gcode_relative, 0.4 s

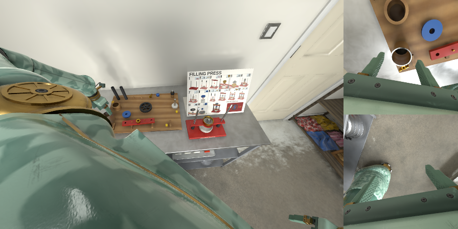R 351 -449 844, 0 0 -100, 0 -100 0, 110. L 154 645 912, 0 1 -100, 22 -97 0, 74. Base. Head 40 55. Camera 88 46 1482, 44 37 -82, 64 -77 0

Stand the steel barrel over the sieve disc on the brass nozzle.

T2 G91 G1 X-1.6 Y-2.4 Z-35.7 A-0.4 B0.4 C0.0 S73.6
